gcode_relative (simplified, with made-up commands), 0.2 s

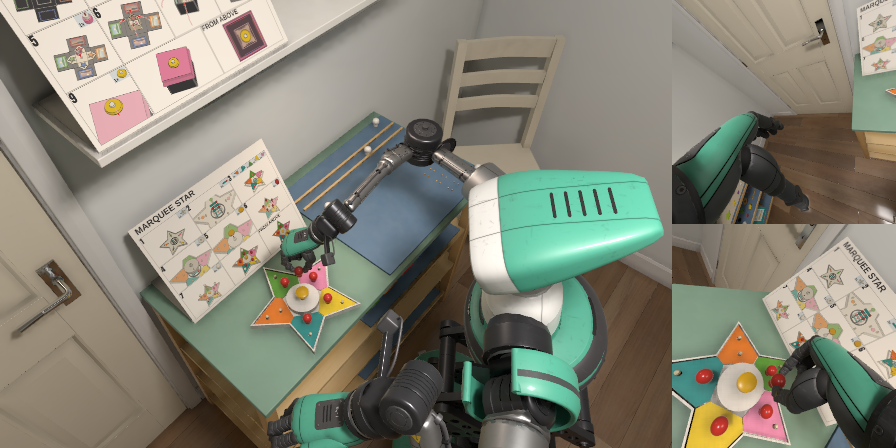R 553 -89 111, -1 1 -100, 99 13 -1, 8, tips 15 31 124, 15 63 125, 7 45 63, -10 43 56, -22 41 51. L 382 371 427, 0 0 -100, -99 -16 0, 96, tips 15 12 123, 21 -106 124, 4 -106 125, -13 -107 122, -28 -104 102. Base. Camera 317 569 1158, 13 -61 -78, -98 -20 0

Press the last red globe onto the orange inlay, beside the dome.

T1 G91 G1 X16.4 Y37.1 Z-2.1 A-0.3 B-0.1 C-3.9 S0.0
